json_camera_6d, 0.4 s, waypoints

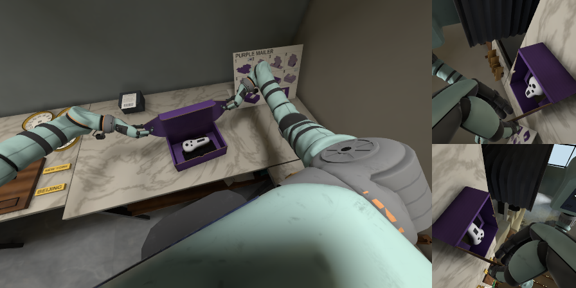R 39 -179 666, -82 18 54, -14 85 -50, 12, tips 13 26 104, 17 51 105, 3 51 105. L -279 -64 592, 47 -28 84, -81 -51 28, 14, tips 13 -26 105, 18 -51 106, 4 -54 105. Base. Head -26 57. Camera 664, 2 -52 -86
{"right": {"position": [0.039, -0.179, 0.666], "rotation": [0.553, 0.490, 0.674, -0.141, 0.852, -0.504], "gripper": 0.012, "thumb": [0.013, 0.026, 0.104], "index": [0.017, 0.051, 0.105], "middle": [0.003, 0.051, 0.105]}, "left": {"position": [-0.279, -0.064, 0.592], "rotation": [-0.350, 0.815, 0.462, -0.812, -0.510, 0.283], "gripper": 0.014, "thumb": [0.013, -0.026, 0.105], "index": [0.018, -0.051, 0.106], "middle": [0.004, -0.054, 0.105]}, "base": [0.000, 0.000, 0.000], "head": [-0.458, 0.995]}

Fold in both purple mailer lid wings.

{"right": {"position": [0.039, -0.172, 0.662], "rotation": [0.550, 0.518, 0.656, -0.196, 0.843, -0.502], "gripper": 0.003, "thumb": [0.013, 0.029, 0.104], "index": [0.017, 0.043, 0.105], "middle": [0.004, 0.046, 0.105]}, "left": {"position": [-0.273, -0.059, 0.589], "rotation": [-0.326, 0.828, 0.455, -0.842, -0.474, 0.259], "gripper": 0.000, "thumb": [0.013, -0.031, 0.105], "index": [0.018, -0.042, 0.106], "middle": [0.004, -0.046, 0.105]}, "base": [0.000, 0.000, 0.000], "head": [-0.457, 0.994]}
